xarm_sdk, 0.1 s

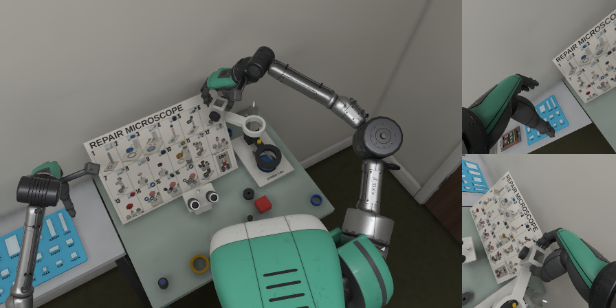R 629 -167 309, -1 1 -100, 80 60 0, 38, tips 14 21 124, 23 74 125, 6 74 125, -11 43 56, -22 41 51. L 541 296 340, 0 0 -100, -100 0 0, 96, tips 15 12 123, 21 -106 124, 4 -106 125, -13 -107 122, -28 -104 102. Base. Camera -44 184 1229, 47 -27 -84, -48 -88 2
right.set_servo_cartesian([628.8, -166.5, 308.9, -179.9, -0.5, 126.7])
right.set_gripper_position(335)
right.move_thumb(14.4, 20.9, 124.1)
right.move_index(23.5, 73.6, 125.4)
right.move_middle(6.1, 73.8, 125.1)
right.move_ring(-10.5, 43.1, 56.1)
right.move_little(-21.8, 41.3, 51.0)
left.set_servo_cartesian([540.6, 295.8, 340.3, 179.9, 0.0, -90.0])
left.set_gripper_position(850)
left.move_thumb(15.1, 12.0, 123.1)
left.move_index(21.1, -105.7, 124.2)
left.move_middle(4.0, -106.2, 125.3)
left.move_ring(-12.5, -106.9, 121.5)
left.move_little(-28.1, -104.4, 102.2)
base.move(0.0, 0.0, 0.0)

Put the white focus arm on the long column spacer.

right.set_servo_cartesian([645.4, -198.5, 312.4, -180.3, -0.1, 117.4])
right.set_gripper_position(203)
right.move_thumb(18.1, 55.8, 111.8)
right.move_index(21.7, 55.2, 121.0)
right.move_middle(6.1, 56.4, 119.8)
right.move_ring(-10.7, 43.4, 55.9)
right.move_little(-20.9, 40.4, 51.8)
left.set_servo_cartesian([540.2, 295.9, 340.9, 180.0, 0.0, -90.0])
